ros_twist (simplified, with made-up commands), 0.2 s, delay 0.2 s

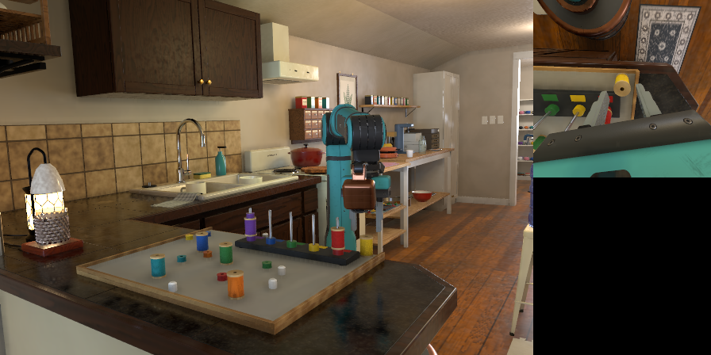R 277 381 86, 0 0 -100, -62 79 0, 48. Camera 1010 1173 337, -50 -86 -12, -86 51 -4

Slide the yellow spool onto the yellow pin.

twist: {linear: {x: 0.000, y: 0.001, z: -0.034}, angular: {x: 0.00, y: 0.00, z: 0.00}}
gripper: {position: 0.048}
